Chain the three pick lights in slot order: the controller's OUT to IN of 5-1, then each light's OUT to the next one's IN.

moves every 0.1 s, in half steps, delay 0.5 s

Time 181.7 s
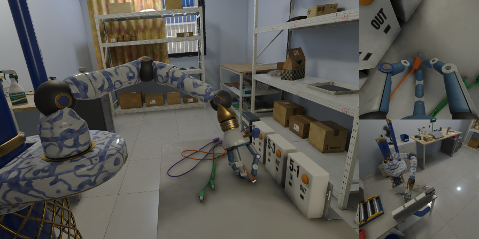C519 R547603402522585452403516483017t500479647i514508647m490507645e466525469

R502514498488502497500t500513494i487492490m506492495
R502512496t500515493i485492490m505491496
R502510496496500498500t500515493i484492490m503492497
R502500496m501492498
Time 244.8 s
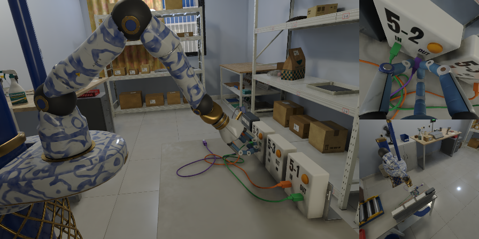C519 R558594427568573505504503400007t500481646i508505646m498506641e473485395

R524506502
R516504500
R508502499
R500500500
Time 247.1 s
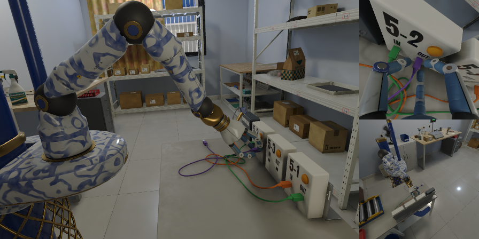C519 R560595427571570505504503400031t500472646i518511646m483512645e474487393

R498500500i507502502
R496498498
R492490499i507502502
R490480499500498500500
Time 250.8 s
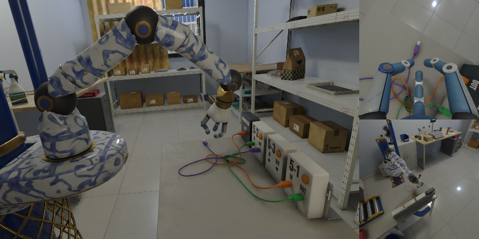C519 R528590460478588543597518514024t500480646i517510647m483510647e479492409

hold
R500498502
R498494516
R495492533
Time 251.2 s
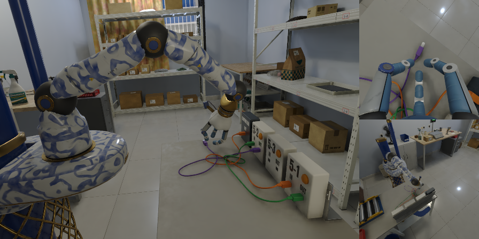C519 R527596461471586542595521523024t500480646i517510647m483510647e482497409

R496506541
R496522537
R496526524
R499522508
R500520500
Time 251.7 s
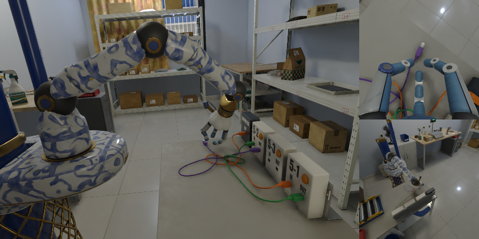C519 R526596463471586542595521523024t500480646i517510647m483510647e482497411

R500518498
R494510499
R488510497
R483510496500500498500
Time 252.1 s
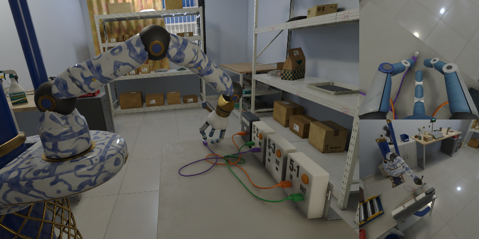C519 R526600469471586541595521523024t500480646i517510647m483510647e483500414

R482512496500500496500t500498502
R483510496503500494500t500500501
R483510496505502491500t500499501i498498500m501499500
R485512495511502493500t500499500i496497500m502497501
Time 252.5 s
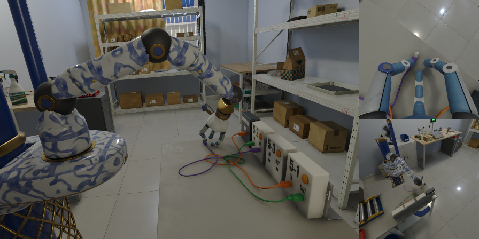C519 R525601469471586542595521523023t500482645i517510647m483510647e483500414

R485512495516502494500i495497500
R487512495522502496500i495497500m497500502
R489512495524502498500i495497500m493502503
R494512497524502502500i495497500
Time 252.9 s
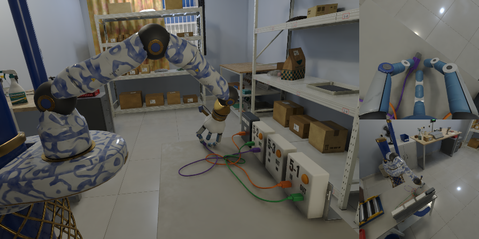C519 R522602468473586543596518523023t500479647i517510647m486510645e482497411

R496512498522504504500i495497500
R496514500519502506500i495497500
R496514502513500507500t500505499i495497497m495498502
R496514504509500505500t500509496i489494492m500494499
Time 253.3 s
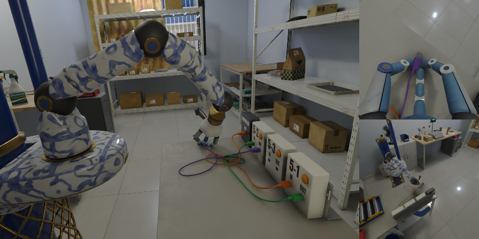C519 R520604467478582553597511523015t500477647i512507647m494507643e482498402

R496512504t500514494i484491488m504492496
R494502505t500514494i483491488m504492496
R494490505t500514494
R496480504
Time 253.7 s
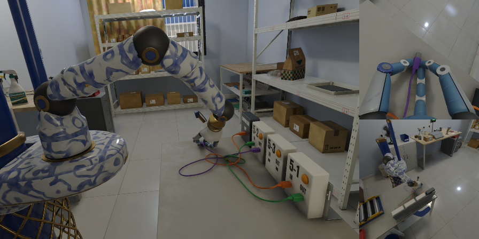C519 R520604467478573565597509523011t500478647i509505648m497507642e483503395

R498470502t500512495i486492491m503494497
R500466500t500510496i489493493m501495499
R500468500
R500478500
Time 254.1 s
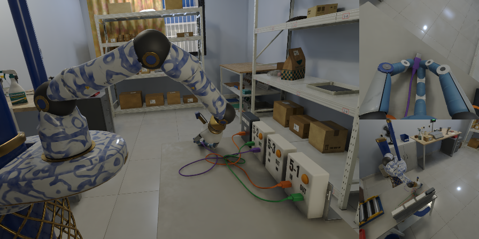C519 R519603467477572566597510523008t500479646i508504646m498506641e483503394

hold
hold
Rt500510496i489494493
R500500500500502500500t500512495i487492492m505494497
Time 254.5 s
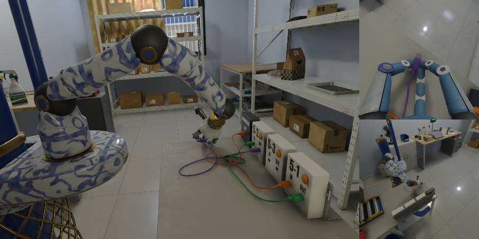C519 R519597467477571566597510523008t500479646i508504646m497506642e481499394

R500494498500508502500t500515493i483490488m509491493
R501486494499516506500t500515493i483489488m510491493
R503480488497526506500t500516493i482489488
R506480481497532506500
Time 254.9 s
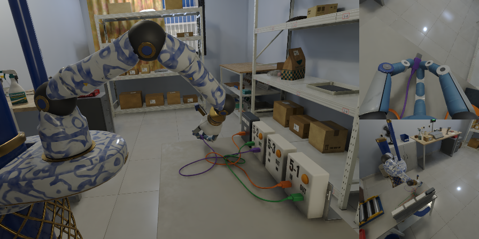C519 R519596467477571566597510523008t500479647i507504646m496506643e481498394

R507480473495534507500
R513480465495536507500i483489487
R516482460492536505500
R518484456490536503500
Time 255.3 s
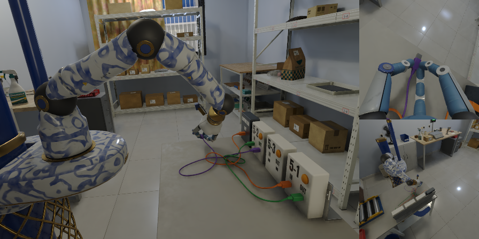C519 R519594467480571567598513515008t500480646i506504646m496506643e479495393

R519486452490536503500
R521488448490536501500
R523490446488536499500
R523492446488536499500t500516492i482488486m512490491
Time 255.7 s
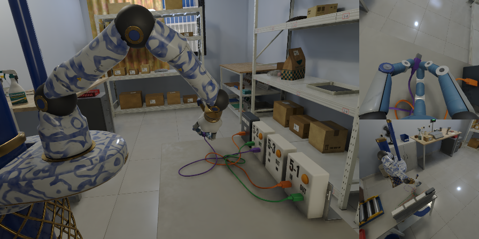C519 R522590461494573568598517489007t500480646i506505646m495506643e473487389

R524492441488536497500
R526496439488536497500t500515493i483489487m510490492
R528496441487536495500
R529500443487536495500
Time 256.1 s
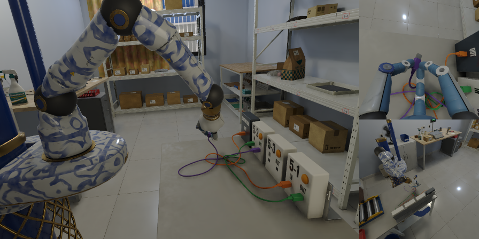C519 R527587450510578562591517463007t500480646i506505646m495506643e467480388

R529500443487536493500t500517492i481488485m513489491
R529502443489536491500t500516492i482488486m512490491
R529504443489536491500
R529506445489534491500t500515493i483489487m510491492
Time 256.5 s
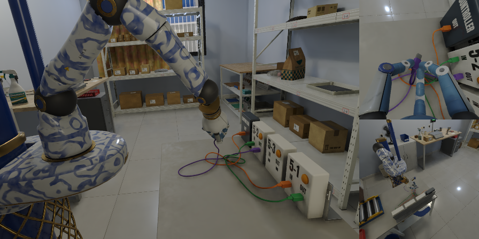C519 R533586438526583550579512439007t500480646i506505646m495506643e463475389

R529510451491534489500t500516492i482488486m512490491
R528512453493536487500
R528514457495536486500t500518491i479487483m514489489
R527514463495534486500t500520490i477486481m516487487
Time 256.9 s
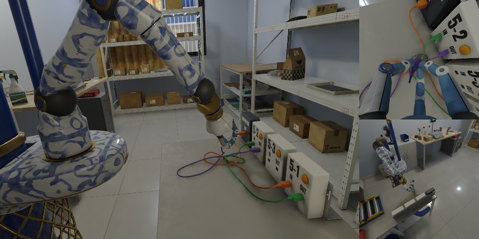C519 R540587425542584534560502420007t500480646i506505646m495506643e461473390

R525514471497532486500t500518491i480487483m514489489
R522516478501530486500t500516492i482488486m511490492
R519516484503526488500
R515514490503522488500t500515493i483489487m510491493
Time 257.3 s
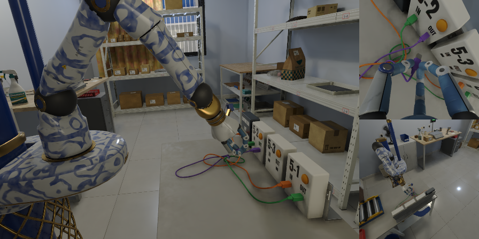C519 R546589414555582517538494408007t500480646i506505646m496506643e463476386

R512512495503518490500
R508510499503512492500
R504504500502506496500
hold
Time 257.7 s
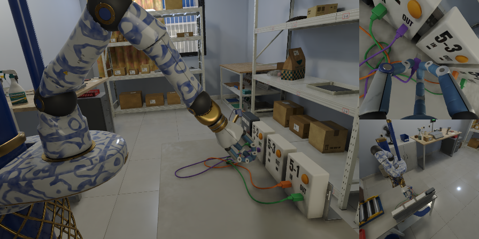C519 R552592408564576503515491402007t500480646i506505646m495506643e466483380

hold
hold
R510498503494500497500
R519496506487498493500
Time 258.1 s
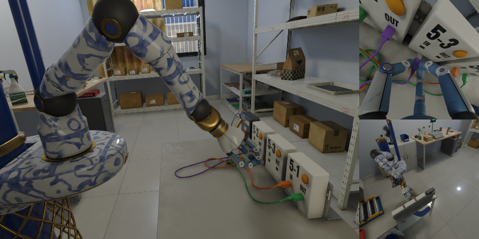C519 R554594407569572497503492400007t500480646i506505646m495506643e468487378

R519496508489498495500
R512498503
R510500499
R512500499
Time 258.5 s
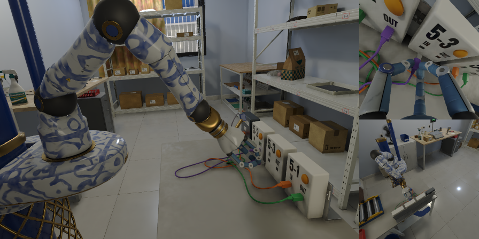C519 R555594407570571496503491400007t500480646i506505646m495506643e469487378

R512500501
R510500503
hold
Rt500517492i481487485m513489490
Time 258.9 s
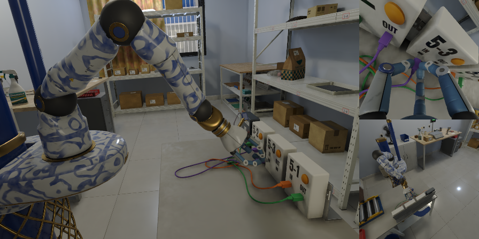C519 R558594408571570493504486401007t500480646i506505646m495506643e471488381

R504500500t500519490i479486482m515488488
Rt500521489i477485480m518487486
Rt500525486i473483475m521484482
R508502501500500496500t500531480i467479464m528481472
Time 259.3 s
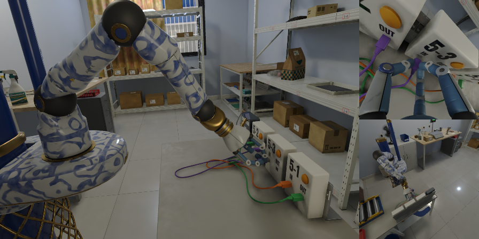C519 R560594408571570493504486401007t500480646i505505646m495506643e471488382

R512502501501500492500t500532480i466478463m529480471
R516504500501500490500t500532480
R520504502501500492500t500531480i466478463
R524504502m529479471
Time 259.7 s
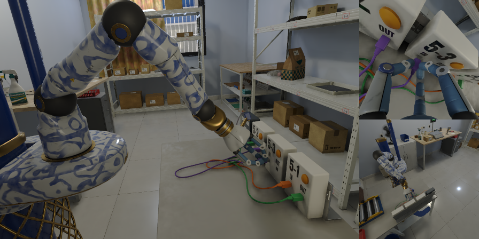C519 R560594408571570493504486401007t500481646i505505646m495506643e471488382

R524504502500500498500
hold
R518504500500500498500
R508502499
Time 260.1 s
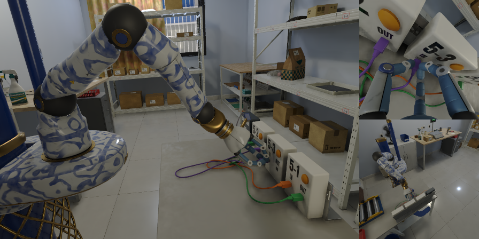C519 R562594408575566493503486401006t500482645i505505646m496507642e472492380

R500500498
R500500500
hold
R502500500
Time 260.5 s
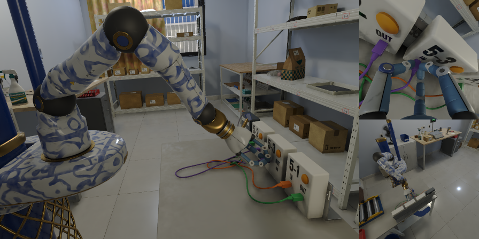C519 R562594408575566493503486401006t500482645i504506645m495507642e473492380

hold
hold
R500500500
Rt500524487i472481474m523483480
R498500500t500509496i489493493m509494494
